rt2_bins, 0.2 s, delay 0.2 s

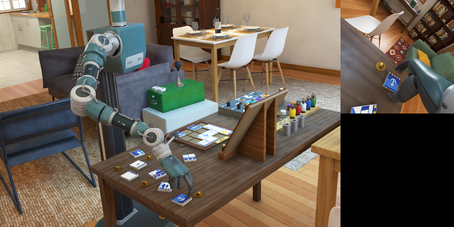R 608 -377 825, 0 0 -100, 99 -13 0, 71, tips 15 4 124, 24 89 126, 7 90 126, -10 40 66, -21 39 59. Base. Camera 1354 -1438 1605, -55 76 -34, 82 56 -7

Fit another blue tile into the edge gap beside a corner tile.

0 130 125 115 128 128 130 85 128 132 128 128 124 128 128 123 128 128 128 128 128 128 128 128 128 128
